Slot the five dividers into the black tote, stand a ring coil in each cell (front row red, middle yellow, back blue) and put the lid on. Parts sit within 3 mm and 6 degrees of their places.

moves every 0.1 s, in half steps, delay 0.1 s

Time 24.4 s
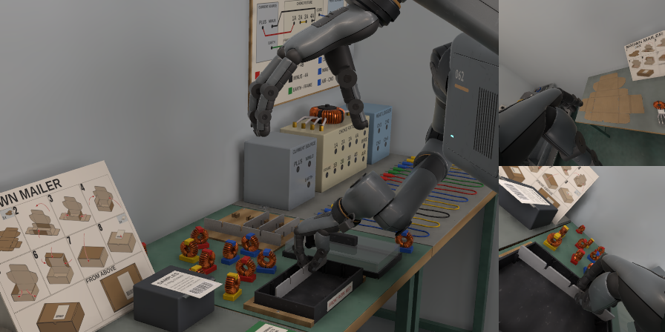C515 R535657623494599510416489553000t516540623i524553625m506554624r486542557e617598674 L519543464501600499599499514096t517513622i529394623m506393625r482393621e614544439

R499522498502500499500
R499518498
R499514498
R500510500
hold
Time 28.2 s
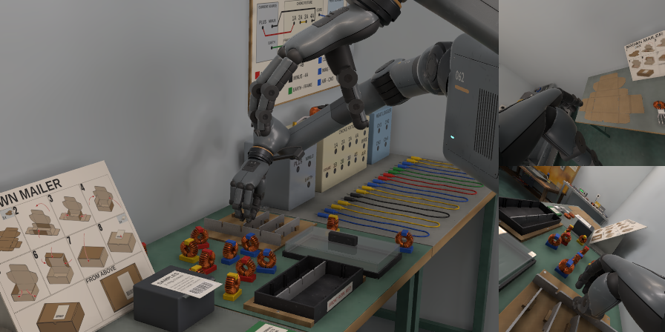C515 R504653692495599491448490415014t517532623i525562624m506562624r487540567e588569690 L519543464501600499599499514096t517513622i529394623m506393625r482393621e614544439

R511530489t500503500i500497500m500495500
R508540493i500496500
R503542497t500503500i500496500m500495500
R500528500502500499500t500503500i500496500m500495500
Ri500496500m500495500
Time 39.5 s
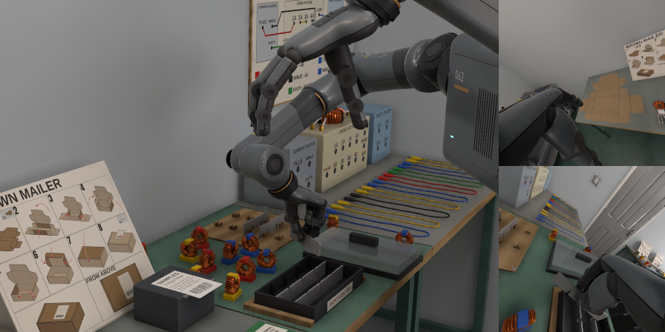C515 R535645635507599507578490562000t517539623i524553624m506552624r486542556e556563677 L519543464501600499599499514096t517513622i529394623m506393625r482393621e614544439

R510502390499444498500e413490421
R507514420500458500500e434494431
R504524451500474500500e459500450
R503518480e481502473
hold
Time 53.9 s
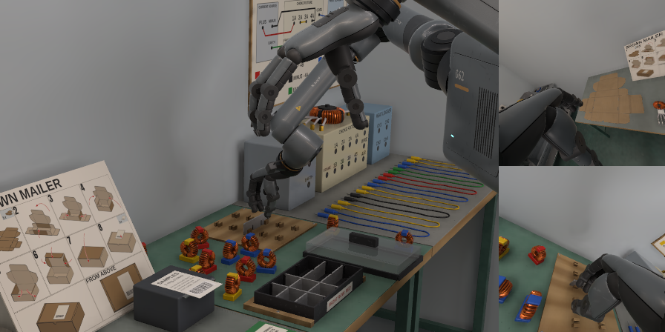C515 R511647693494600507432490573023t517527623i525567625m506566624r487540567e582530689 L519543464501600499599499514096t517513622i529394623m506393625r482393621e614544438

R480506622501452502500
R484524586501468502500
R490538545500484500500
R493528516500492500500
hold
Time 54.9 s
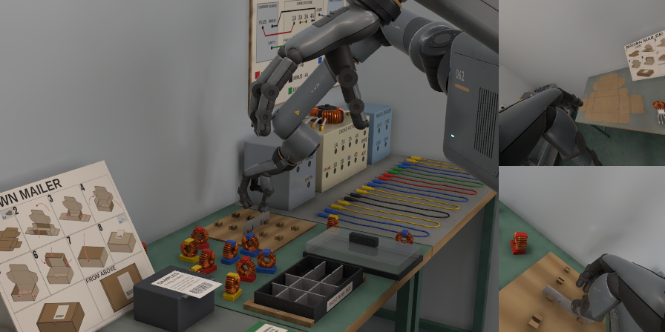C515 R508653712492600505415490552023t517527623i525567625m506566624r487540567e580533689 L519543464501600499599499514096t517513622i529394623m506393625r482393621e614544438

R499500503
hold
hold
hold
hold
R499516498t500505500i499494500m500495500
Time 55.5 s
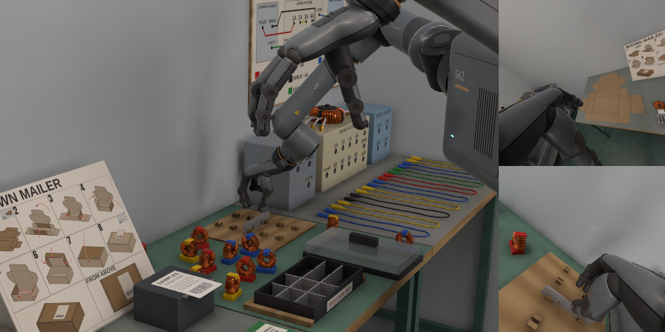C515 R508653713492600505415490552023t517527623i525567625m506566624r487540567e580534689 L519543464501600499599499514096t517513622i529394623m506393625r482393621e614544438

R501532497
R501540497i499493499m500495500e495534504
R500540500t500504500i499493499m500495500e507542508
R503528503t500504500i499494500m500495500e507530506
Rt500504500m500495500e505510502
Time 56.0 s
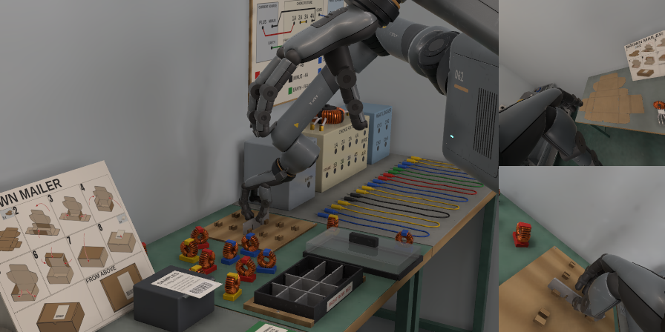C515 R508662712492600505415491552010t517532624i524558624m506559625r487540567e578542690 L519543464501600499599499514096t517513622i529394623m506393625r482393621e614544438

R500500500501500502500t500499500i500495500m500495500
Ri500495500m500495500
R498500501t500503499i500498499m500499499
Rt501512497i500495498m500497498r500500499
Rt502521493i499492496m500493496r500500497
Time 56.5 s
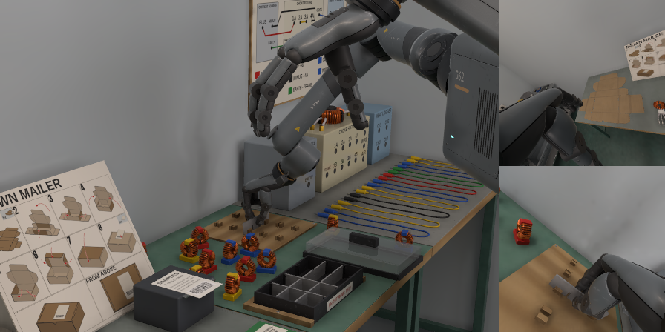C515 R508663712491599505415490552003t517533624i524551624m506553624r487540567e579542690 L519543464501600499599499514096t517513622i529394623m506393625r482393621e614544439

R500496500t503528489i499489495m500490494
R499478503t503525490r500500497
R498456501500502500500r500500497
R504428488500508500500i499488495m500492496r500500497
R513412467500516500500r500500497
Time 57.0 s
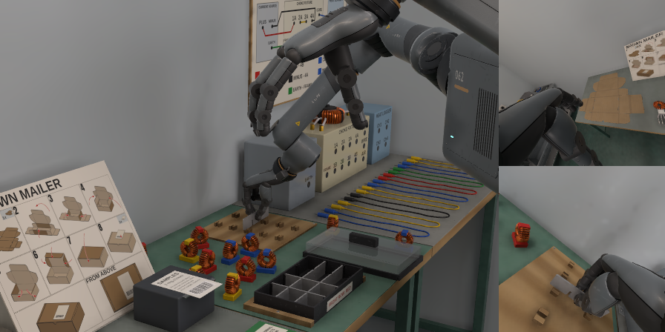C515 R508656712491599505416490553000t516537623i524551624m506551622r487540562e583535690 L519543464501600499599499514096t517513622i529394623m506393625r482393621e614544439

R529436433498534501500i499488494r500500497
R541476398497552499500
R544498384499562498500r500501498
R543504382499564498500
R545504381499562498500
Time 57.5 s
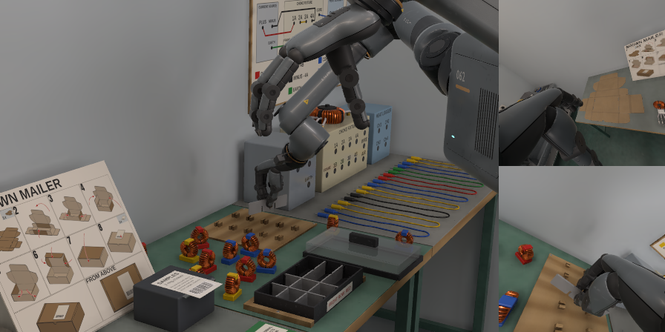C515 R518645689494599508445490583000t516537623i524551624m506552623r487541558e584532690 L519543464501600499599499514096t517513622i529394623m506393625r482393621e614544439

R547502380499562498500r500501499
R548502382500562500500e424554483
R547502380500562500500e416556473
R545502381499564498500e418562466
R545504381499564498500e427568462
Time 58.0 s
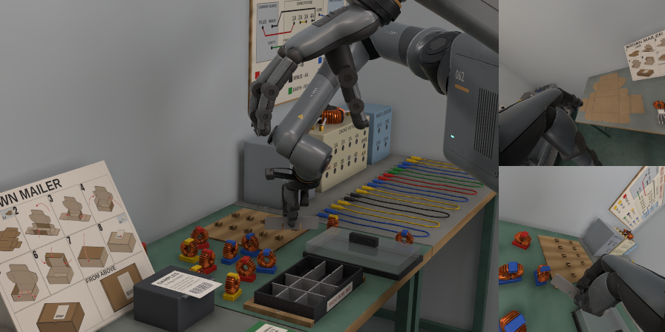C515 R531645657499600510500490600000t516537623i524551624m506552623r487542557e565546684 L519543464501600499599500514096t517513622i529394623m506393625r482393621e614544439

R546502383499562498500e435570455
R546502387499560498500e446566455
R536514412499546498500
R524524445499530498500
R511520474499516498500
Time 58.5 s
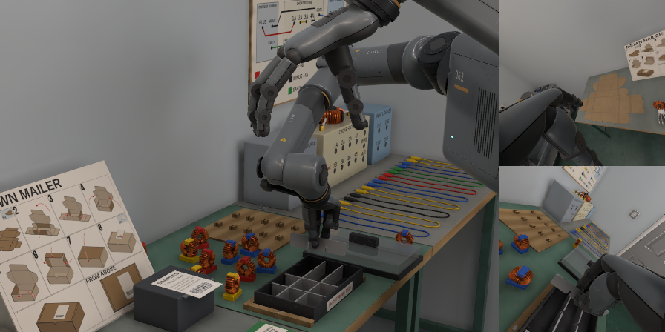C515 R542647630504600509548490587000t516537623i524551624m506552623r487542557e552562674 L519543464501600499599499514096t517513622i529394623m506393625r482393621e614544439

hold
hold
hold
hold
hold
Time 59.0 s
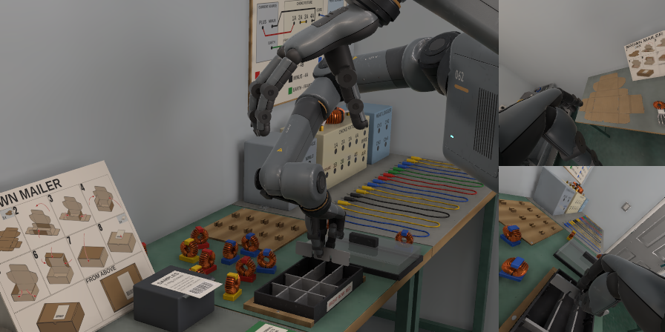C515 R543648628505600508552490585000t516537623i524551624m506552623r487542557e552563673 L519543464501600499599499514096t517513622i529394623m506393625r482393621e614544439

R502500499
R502500499
hold
Rt505523490r500501499
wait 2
R499512498499498496500
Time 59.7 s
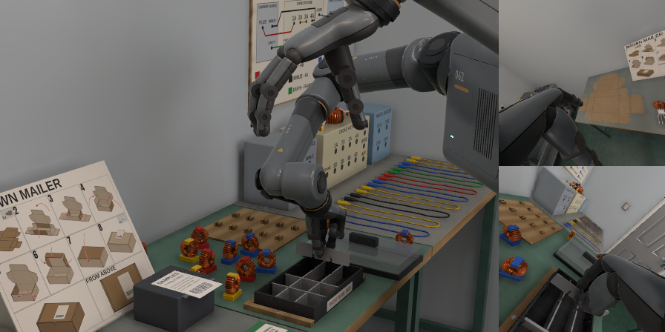C515 R543649628505600508552490585000t517538623i524551624m506552623r486543556e552564673 L519543464501600499599499514096t517513622i529394623m506393625r482393621e614544439

R501522497498498494500
R502524499498500494500
R501520502
R497512503
R495506504
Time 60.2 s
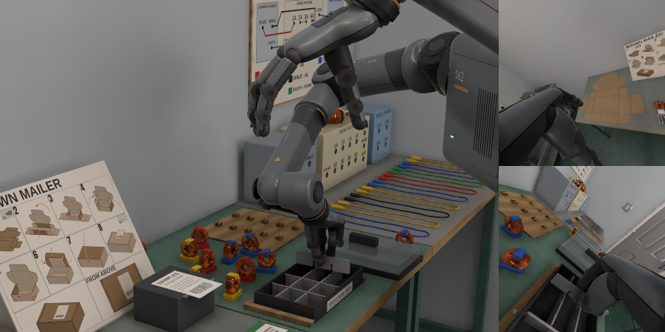C515 R543654628509599507551489585000t517538623i524551624m506552623r486543556e552566672 L519543464501600499599499514096t517513622i529394623m506393625r482393621e614544439

R498506501501500504500
R502508499505500507500
R504514499505500507500
R504520499502500506500
R504526499
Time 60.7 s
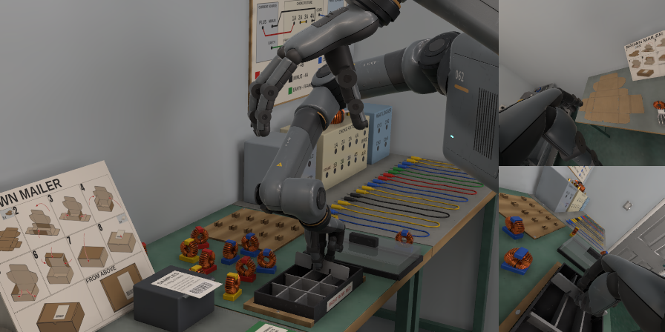C515 R543657628504599510552489585000t517538623i524551624m506552623r486543556e551568671 L519543464501600499599499514096t517513622i529394623m506393625r482393621e614544439

R502526499
R500524500500500500500t503521492i499486494m500490495
R497526503t503522491i499488495m500491495
hold
hold
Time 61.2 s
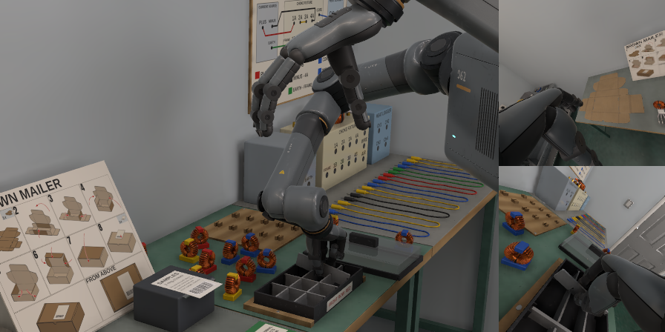C515 R543660628504599510552490585000t517539622i524552624m506553623r486543556e551570670 L520543464500600499599500514096t517513622i529394623m506393625r482393621e614544439

hold
hold
R498506501
R500496500
R500492500497498497500
